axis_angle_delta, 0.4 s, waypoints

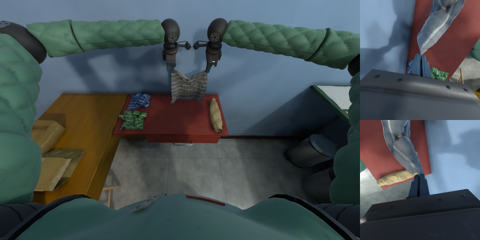R 799 -163 1063, 26 -1 -97, 97 -1 26, 2. L 803 42 1059, 25 0 -97, -97 1 -25, 2. Base. Head 0 52. Camera 141 -1 1435, 61 0 -79, 0 -100 0

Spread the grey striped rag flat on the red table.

right position: -0.1 -0.4 0.0; gripper: 0.0
left position: 0.0 1.0 0.1; rotation: 0.55 -0.84 -0.02 0.1; gripper: 0.0
base: 0.0 0.0 0.0
head: 0.1 -0.1
